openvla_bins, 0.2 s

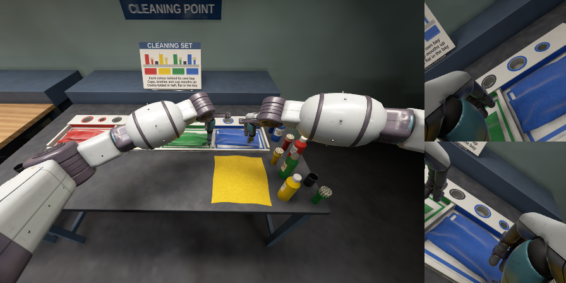R 180 -26 743, 0 69 72, 1 -72 69, 24, tips 21 36 153, 30 80 154, 6 80 154. L -15 -42 787, 0 73 68, -1 68 -73, 98, tips 22 4 154, 28 -122 156, 5 -107 154. Base. Head 0 46. Camera 633, 0 -70 -72

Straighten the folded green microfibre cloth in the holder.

128 128 128 128 128 128 52 128 128 128 128 128 128 128 128 128 128 128 128 128 128 128 255 128 130 127 128 128 128 128 124 127 128 128 128 128 128
